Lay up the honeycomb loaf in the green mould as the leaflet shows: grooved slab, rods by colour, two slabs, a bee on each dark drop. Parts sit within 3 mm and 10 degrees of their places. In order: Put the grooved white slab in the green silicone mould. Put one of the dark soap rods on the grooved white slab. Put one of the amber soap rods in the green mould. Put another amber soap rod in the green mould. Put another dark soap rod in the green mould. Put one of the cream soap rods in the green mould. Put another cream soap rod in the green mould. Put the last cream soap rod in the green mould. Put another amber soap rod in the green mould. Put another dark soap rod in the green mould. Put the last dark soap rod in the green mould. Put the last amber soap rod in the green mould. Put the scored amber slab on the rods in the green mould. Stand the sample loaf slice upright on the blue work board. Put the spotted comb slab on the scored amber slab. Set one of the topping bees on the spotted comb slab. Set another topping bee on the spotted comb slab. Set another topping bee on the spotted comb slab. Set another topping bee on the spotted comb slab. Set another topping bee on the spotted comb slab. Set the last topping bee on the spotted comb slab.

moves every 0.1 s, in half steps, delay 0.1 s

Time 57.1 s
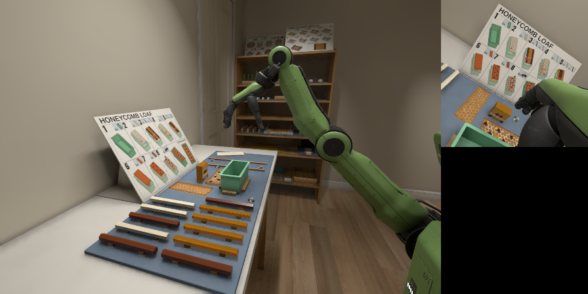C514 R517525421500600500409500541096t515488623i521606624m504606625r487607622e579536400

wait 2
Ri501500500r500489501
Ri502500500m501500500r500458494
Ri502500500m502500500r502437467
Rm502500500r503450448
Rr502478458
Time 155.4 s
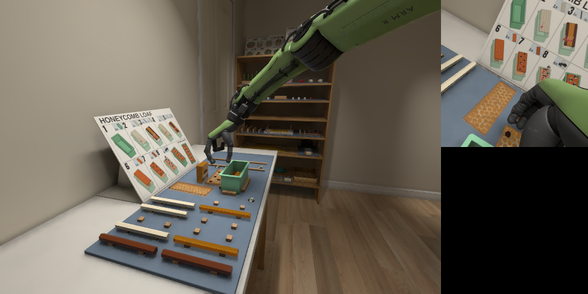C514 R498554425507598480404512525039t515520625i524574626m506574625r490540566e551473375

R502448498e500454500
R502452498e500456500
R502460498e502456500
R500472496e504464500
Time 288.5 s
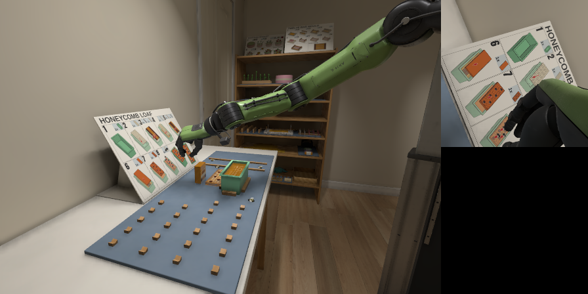C514 R468552435472583549404472491013t515532625i524560626m506560626r490540566e567502451

R494500485485448504500t500501500i500500499m499500500r500500501
R500500484484448498500i500501501m500501501r500500501
R508496483483448492500
R512490481484448486500
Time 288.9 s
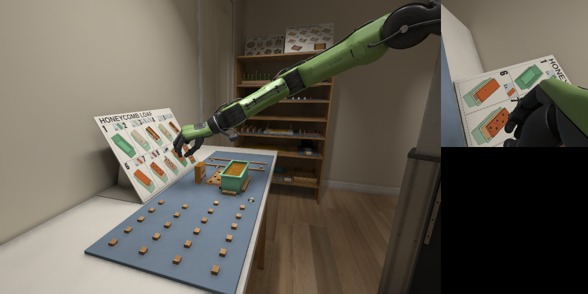C514 R465552431453585526415466460008t515535624i524558625m506559625r490540566e567488460

R521484480484450480500
R526480483485452476500
R531474482485454474500
R536468482487454472500
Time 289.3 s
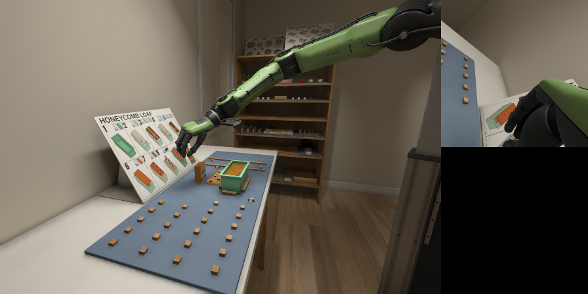C514 R469549426461592500431470434010t515534624i523559626m506559626r490540566e562472461

R542460485490456468500
R546456486490458467500
R548452486492460467500
R548452488494464469500
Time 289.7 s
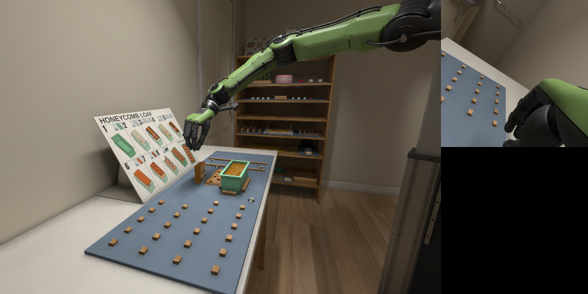C514 R478542423485597484449478417010t515534624i523559626m506559626r490540566e556462457

R541458491495472473500
R533470494497480479500
R518482498497488490500
hold
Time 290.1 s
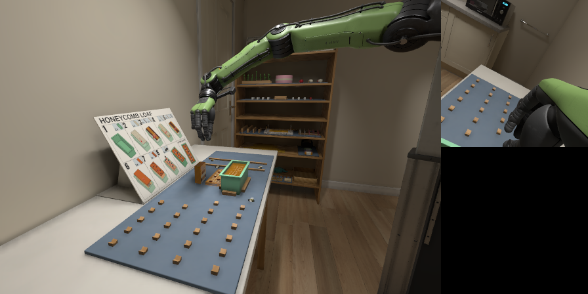C514 R488534421507598480464484408010t515534624i523559626m506559626r490540566e552456452

hold
R500500498
hold
R500508498e500508500
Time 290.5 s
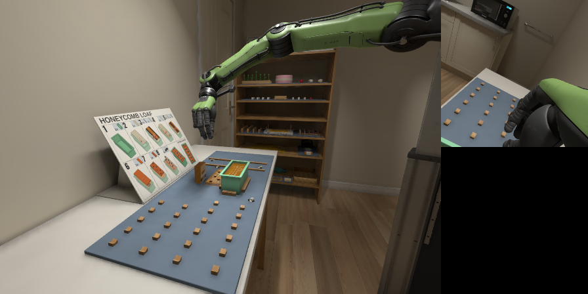C514 R489533421509597479466483408010t515534624i523559626m506559626r490540566e552456452

R500520500e500520500
R500536500e500534500
R498548500e500542500
R498556500e500548500
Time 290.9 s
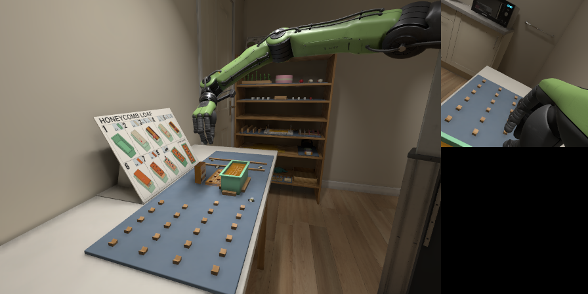C514 R489538421509597479466484408010t515534624i523559626m506559626r490540566e552460452

R498552500e500546500
R500548500e500546500
R498546500e500544500
R498546500e500544500
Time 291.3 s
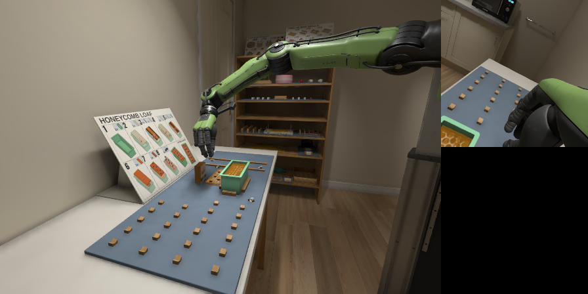C514 R489549421509598480465484408010t515534624i523559626m506559626r490540566e552470452

R498546500e500544500
R498546500e500544500
R498540500e498542498
R498528500e498536498
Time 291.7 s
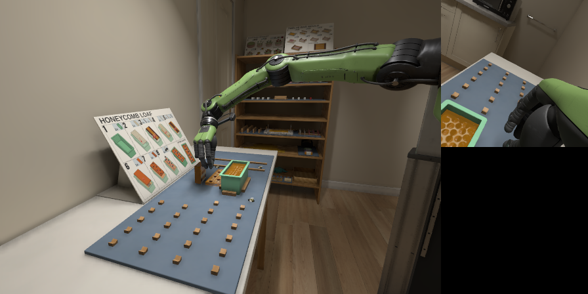C514 R489559421509597480465484408010t515534624i523559626m506559626r490540566e552480452

R498514500
hold
hold
hold
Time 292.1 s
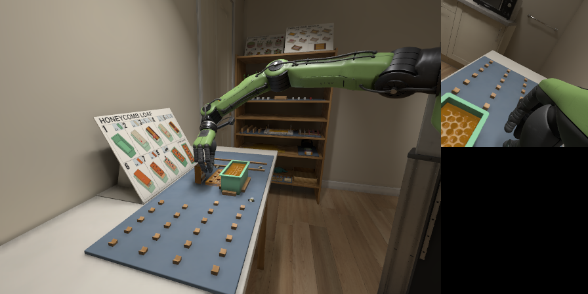C514 R488562421509597479465483408010t515534624i523559626m506559626r490540566e552485452

hold
R502520498503500504500
R505540495507498511500
R505548495508498513500
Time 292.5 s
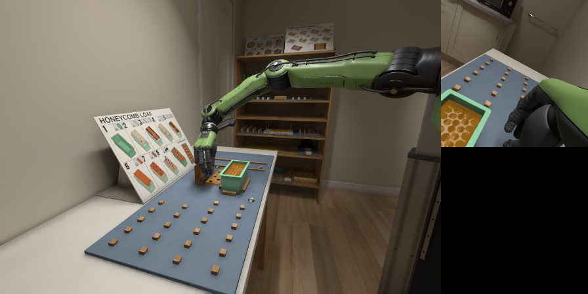C514 R489565421507598481466484407010t515534624i523559626m506559626r490540566e552485452

R502544496508500515500
R502534498507500511500
R502522500505500509500
R500514500
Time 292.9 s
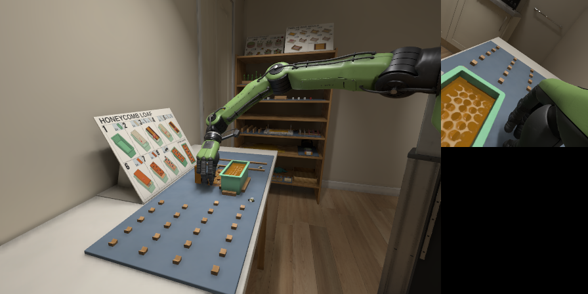C514 R489573420498599486468486406010t515534624i523559626m506559626r490540566e553487453

R500508500502500502500
R502504502
R503500504
R505500509500498502500
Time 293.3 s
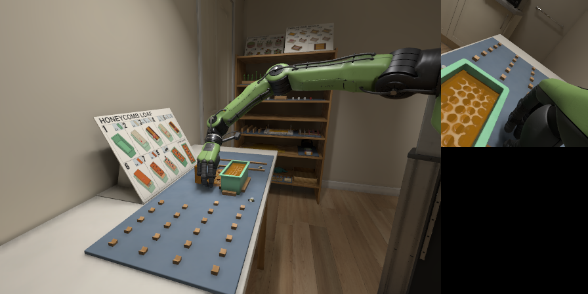C514 R489575421496599487468487406010t515534624i523559626m506559626r490540566e553488454

R505500511500496502500
R506500517500496500500
R507500521500496498500t499498501
R509500523500494498500
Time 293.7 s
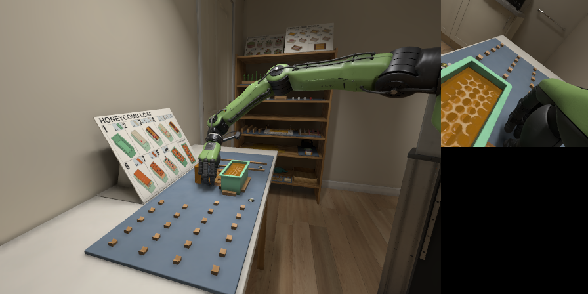C514 R490575424496599487471486405008t516536624i523559626m506559626r490540566e554488454

R511500526500494500500
R511500526498494500500
R509500523
R506502517500498498500t500497500
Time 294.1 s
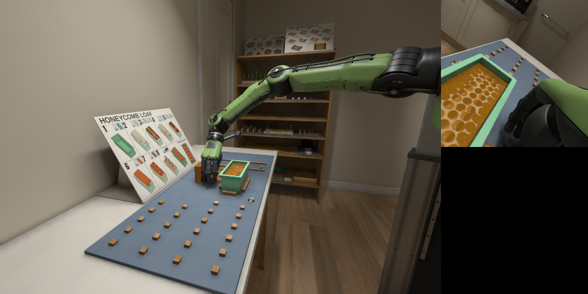C514 R492574429497599486475486404009t515535625i523559626m506559626r490540566e555490455

R504502513
R503500506500498500500
R501500504t500496501
Rt500496501
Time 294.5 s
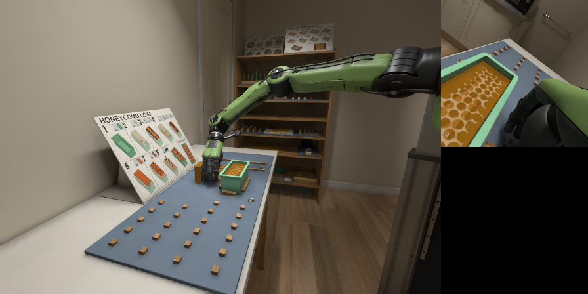C514 R493575431498599486476486404009t515535624i523559626m506559626r490540566e555490456

Rt500496501
hold
R500496500t500496501
R500486500e500486500
R500474500e500474500
R502464498t500501500e500462500
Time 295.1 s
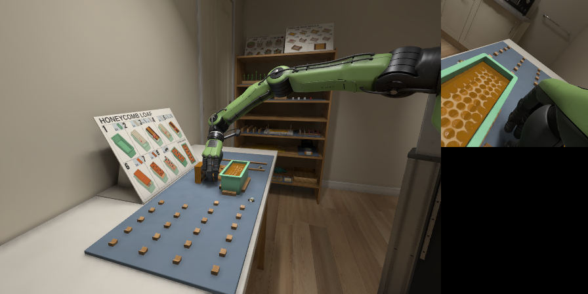C514 R493573431498599486476486404012t515532625i523559626m506559626r490540566e555489456

R502456498t500502500e500458500
R502448498e498454498
R502444500t500502500e498452498
R502446500e498452498
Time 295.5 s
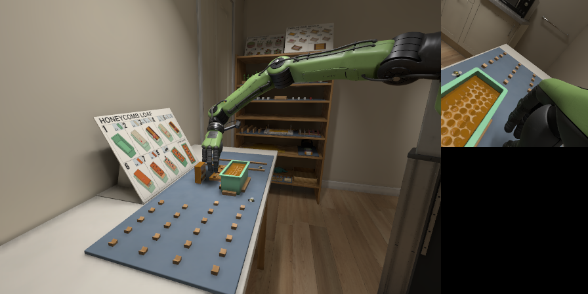C514 R493564431498599486476486404011t515533625i523559626m506559626r490540566e555480456

R502450498e498454498
R502452498e500454500
R502454498e500454500
R504454499e500456500
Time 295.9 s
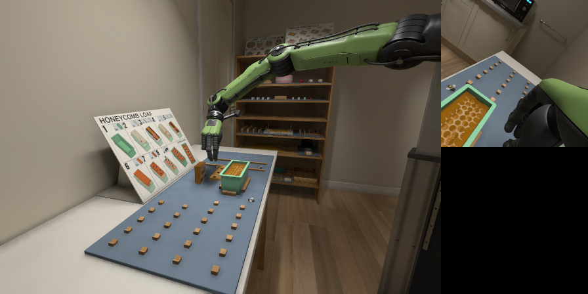C514 R493553431498599485476485404010t515534625i523559626m506559626r490540566e555470455

R504450499e500454500
R502450500e498454500
R502452500e500454500
R504454499e500454500
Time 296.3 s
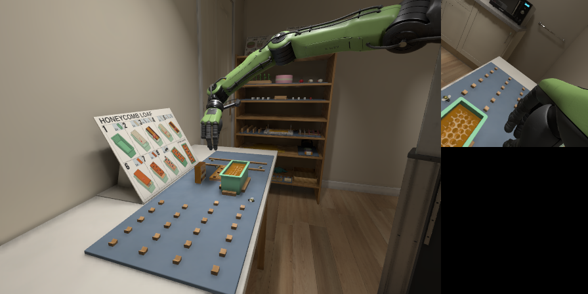C514 R493543431498599485476485404010t515534625i523559626m506559626r490540566e555460455

R504452499e500454500
R502454498e500454500
R502450500e498454500
R502452500e500454500
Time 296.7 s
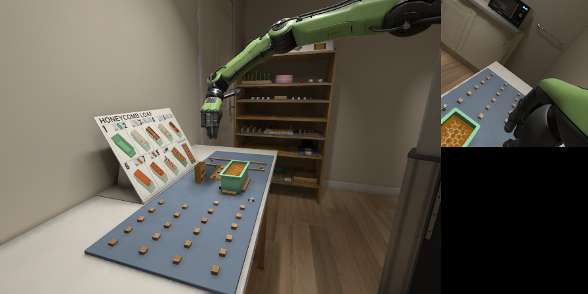C514 R493534431498599485476485404010t515534625i523559626m506559626r490540566e555450455

R502452498e500454500
R504452499e500454500
R502454498e500456500
R502462500e502456502
